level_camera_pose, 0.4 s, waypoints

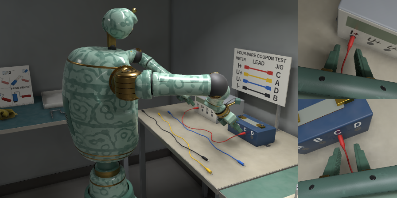R 428 563 1245, 63 76 16, 25 0 -97, 28. L 256 563 1651, 55 76 34, 53 0 -85, 31. Base. Camera 1492, -1 31 95, 100 2 0
R607641561563576516525500403028 L564641663555576534553500415031 B500500500

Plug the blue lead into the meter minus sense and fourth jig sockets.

R603639550565576492488500401033 L555639663539576552579500439031
